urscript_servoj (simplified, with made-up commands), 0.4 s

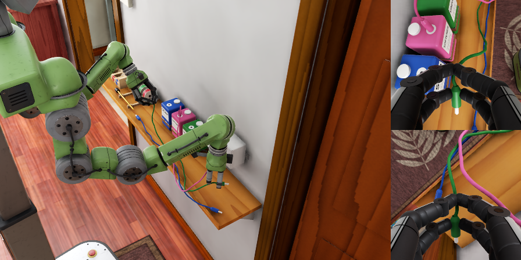R joints 23 -5 62 55 119 150 53, 483 -360 116, -3 3 -100, 74 68 0, 0, tips 19 -3 146, 18 5 147, -18 10 145, -18 -13 145. L joints 11 0 49 66 86 -132 44, 568 136 161, 20 -57 -80, -96 3 -26, 0, tips 19 1 146, 18 -7 148, -18 -11 146, -18 12 146. Torso joints 748. Base. Camera -204 -1043 1140, 51 58 -63, 76 -65 1
right: servoj([0.3977, -0.0943, 1.0809, 0.9625, 2.0829, 2.6217, 0.9296])
right: rq_move(255)
right: set_thumb([0.019, -0.003, 0.146])
right: set_index([0.018, 0.005, 0.147])
right: set_middle([-0.018, 0.010, 0.145])
right: set_ring([-0.018, -0.013, 0.145])
left: servoj([0.1863, -0.0039, 0.8552, 1.1502, 1.5032, -2.2953, 0.7663])
left: rq_move(255)
left: set_thumb([0.019, 0.001, 0.146])
left: set_index([0.018, -0.007, 0.148])
left: set_middle([-0.018, -0.011, 0.146])
left: set_ring([-0.018, 0.012, 0.146])
set_torso([0.748])
set_base([0.000, 0.000, 0.0000])

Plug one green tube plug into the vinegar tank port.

right: servoj([0.3100, -0.2004, 1.3607, 0.8325, 1.9498, 2.7734, 0.7075])
right: set_thumb([0.019, -0.003, 0.143])
right: set_index([0.018, -0.002, 0.144])
right: set_middle([-0.018, 0.005, 0.144])
right: set_ring([-0.018, -0.008, 0.144])
left: servoj([0.1832, -0.2139, 0.9057, 1.3503, 1.6089, -1.9546, 0.8320])
left: set_thumb([0.018, -0.026, 0.126])
left: set_index([0.018, 0.034, 0.115])
left: set_middle([-0.018, 0.027, 0.120])
left: set_ring([-0.018, -0.026, 0.120])
set_base([0.000, 0.000, -0.0003])
